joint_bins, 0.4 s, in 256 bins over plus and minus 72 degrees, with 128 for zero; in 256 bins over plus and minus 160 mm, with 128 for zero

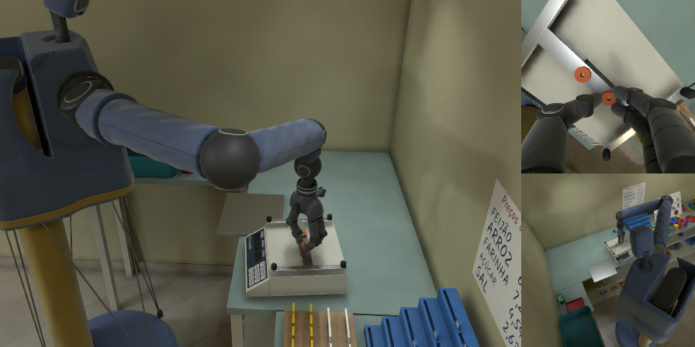R joints 117 74 -131 117 -74 -1 -156, 579 -534 130, 0 0 -100, 28 -96 0, 15, tips 0 -21 177, 15 17 177, -15 16 178. Torso joints 747. Base. Camera -78 -1553 1048, 39 78 -49, 89 -45 -1

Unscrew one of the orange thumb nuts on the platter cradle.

126 128 130 128 127 127 192 38 128 126 128 128 130 128 128 131 128 129 128 128 128
